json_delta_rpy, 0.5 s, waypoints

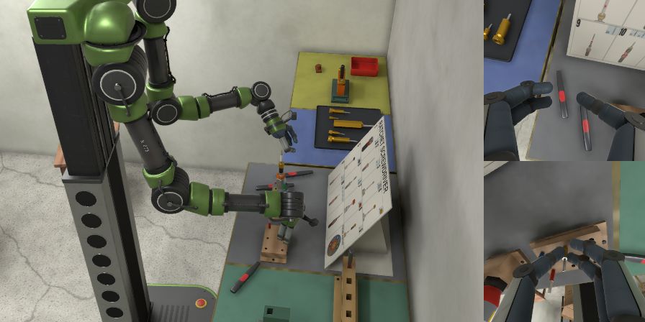R 488 -83 908, -14 12 -98, -35 -94 -6, 3, tips 0 -7 146, 12 17 146, -12 9 146. L 522 279 983, 58 0 -82, 0 -100 0, 32, tips 0 25 130, 12 -24 131, -12 -24 131. Base. Camera 424 -1361 2223, -4 78 -62, 100 4 -2

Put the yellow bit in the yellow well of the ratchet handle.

{"right": {"position": {"x": -1.3, "y": -0.2, "z": 28.7}, "grip": 0.00, "thumb": {"thumb_x": 0.0, "thumb_y": 3.6, "thumb_z": -1.3}, "index": {"index_x": 0.0, "index_y": -0.1, "index_z": 0.0}, "middle": {"middle_x": 0.0, "middle_y": -6.3, "middle_z": -2.8}}, "left": {"position": {"x": -0.1, "y": -0.1, "z": 0.1}, "thumb": {"thumb_x": 0.0, "thumb_y": -0.6, "thumb_z": 0.3}, "index": {"index_x": 0.0, "index_y": -0.1, "index_z": -0.1}, "middle": {"middle_x": 0.0, "middle_y": -0.1, "middle_z": -0.1}}, "base": {"forward": 0.1, "left": -0.1, "turn_left": 0.0}}
